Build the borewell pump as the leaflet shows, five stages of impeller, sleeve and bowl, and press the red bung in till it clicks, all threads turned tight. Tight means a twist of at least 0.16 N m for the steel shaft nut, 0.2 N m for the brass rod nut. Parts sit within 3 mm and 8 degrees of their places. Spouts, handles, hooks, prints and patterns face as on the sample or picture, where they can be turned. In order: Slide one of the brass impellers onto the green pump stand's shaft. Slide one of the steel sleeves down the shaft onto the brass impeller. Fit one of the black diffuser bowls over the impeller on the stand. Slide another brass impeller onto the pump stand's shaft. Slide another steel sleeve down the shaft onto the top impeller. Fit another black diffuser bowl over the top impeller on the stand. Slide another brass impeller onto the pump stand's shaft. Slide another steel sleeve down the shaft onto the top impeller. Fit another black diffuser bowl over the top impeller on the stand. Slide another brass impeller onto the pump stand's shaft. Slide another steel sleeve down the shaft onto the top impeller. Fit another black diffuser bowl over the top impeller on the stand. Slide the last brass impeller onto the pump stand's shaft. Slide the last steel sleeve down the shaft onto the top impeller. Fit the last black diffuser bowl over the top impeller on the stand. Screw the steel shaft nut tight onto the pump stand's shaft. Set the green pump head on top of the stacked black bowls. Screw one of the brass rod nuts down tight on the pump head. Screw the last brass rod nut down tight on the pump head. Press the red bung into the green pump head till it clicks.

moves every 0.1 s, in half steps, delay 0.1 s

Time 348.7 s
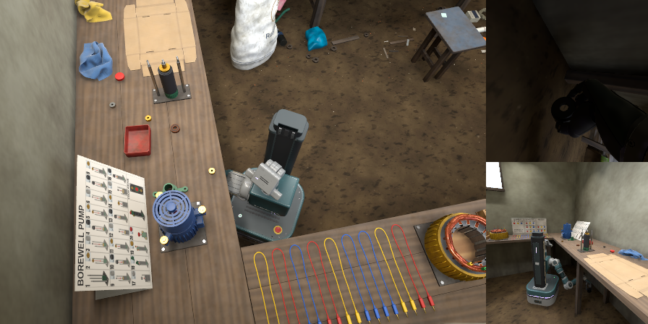C565 R390983429519575563402512514035t515514624i515583625m506545563r490542556l478541551e471946445

R552474494489474490500
R552472494489474490500
R551472495489474490500
R552474497491474489500
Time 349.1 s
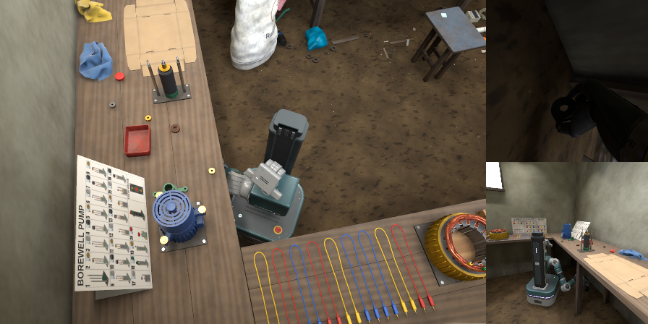C565 R400978428512579560402519494035t515514624i515583625m506545563r490542556l478541551e481944454

R552474494493474488500
R552474494493474488500e535478535
R551474495493474488500
R551474495492474486500
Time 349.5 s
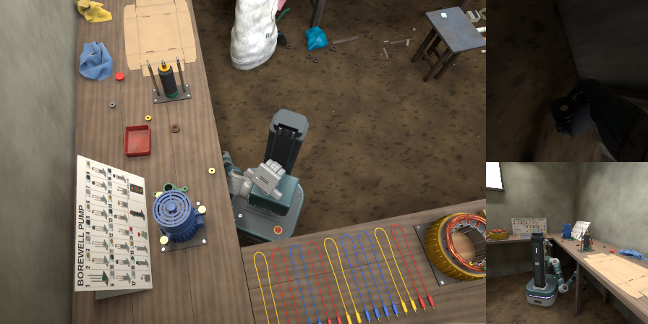C565 R411973426507581558407526474035t515514624i515583625m506545563r490542556l478541551e489940461

R551474492493476485500
R550474493496476486500
R551476495496476486500
R549474496496476486500
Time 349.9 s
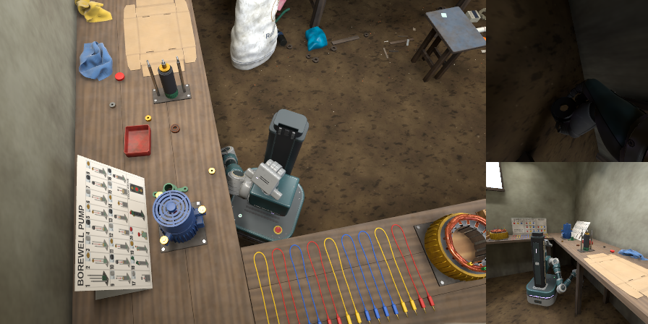C565 R421968425505583556416534457035t515514624i515583625m506545563r490542556l478541551e495936466

R545476494497478488500
R538480493498480489500t501524495r500501499
R530486496499486491500
R521490497499492494500
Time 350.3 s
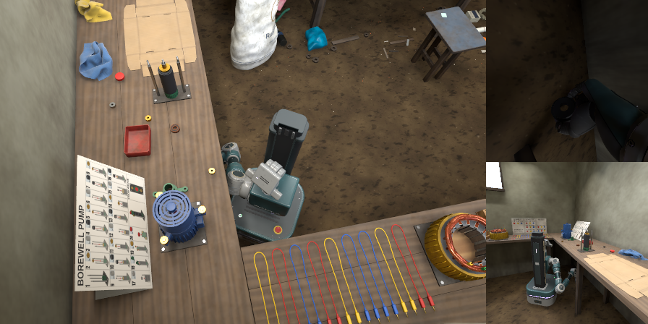C565 R429963424503584555426539445035t515514624i515583625m506545563r490543556l478541551e499932469

R513494499500494496500
hold
hold
hold
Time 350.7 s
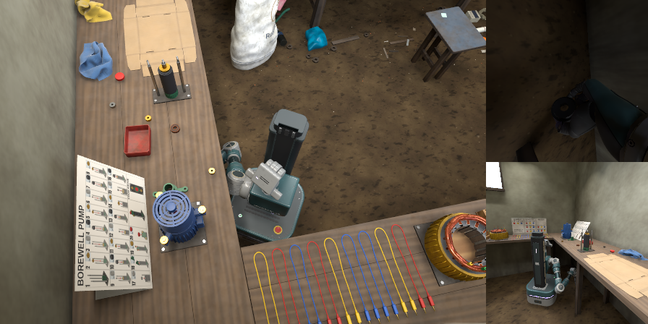C565 R431963424503584555429540443035t514514624i515583625m506545563r490543556l478541551e500931470

B499502500
B495508498
B489517495
B482528492
B476537489
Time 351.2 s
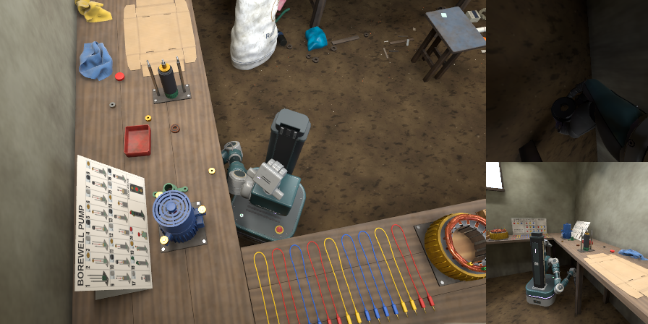C565 R436963426504584555428540444035t514514624i515583625m506545563r490543556l478541551e507931472

B471545487
B467551486
B465555485
B464558484
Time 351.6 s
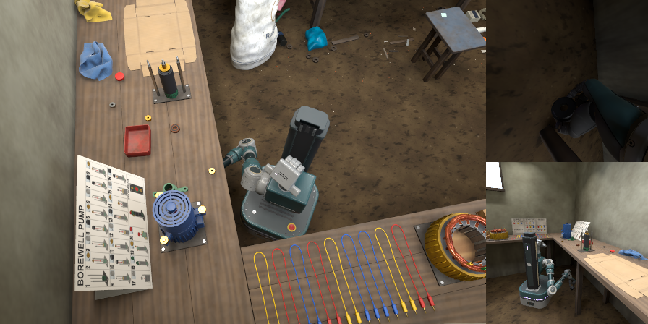C565 R459963435506584555426540446035t514514624i515583625m506545563r490543556l478541551e534931478

B464558483
B464557484
B466553485
B469548487
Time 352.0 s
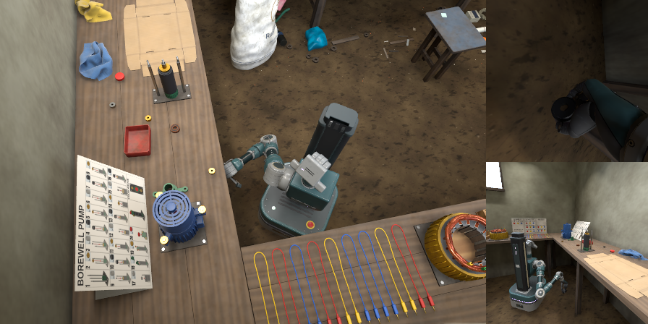C565 R489963444508584554423540450035t514514624i515583625m506545563r490543556l478541551e565931484

Rt500523496i503475496 B474541488
B479533490
B484524493
B491514496
